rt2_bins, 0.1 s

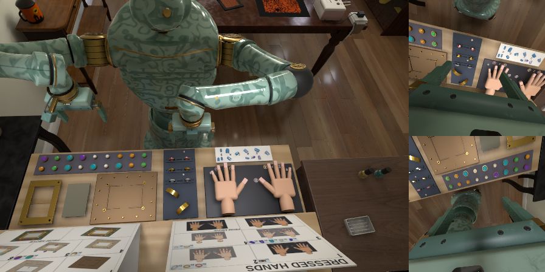R 373 -248 1046, 0 1 -100, 0 -100 -1, 110. L 426 86 995, -1 1 -100, 0 100 1, 110. Base. Camera 783 75 1682, -47 7 -88, 5 100 5

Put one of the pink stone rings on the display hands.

0 127 118 128 128 128 128 0 133 121 121 128 128 128 0 128 128 128
